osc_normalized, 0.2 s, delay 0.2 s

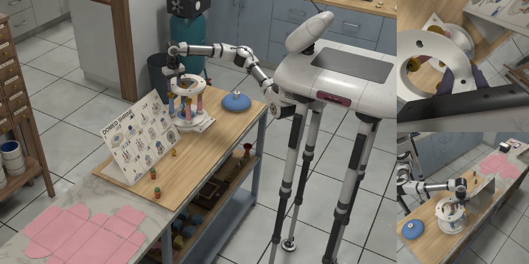R 831 40 233, 0 1 -100, 53 85 1, 42. Base. Camera -306 1683 1477, 41 -68 -61, -86 -52 0

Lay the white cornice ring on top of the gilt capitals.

[0.000, 0.016, -0.051, 0.001, -0.005, 0.004, 0.43, 0.000, 0.000, 0.000]
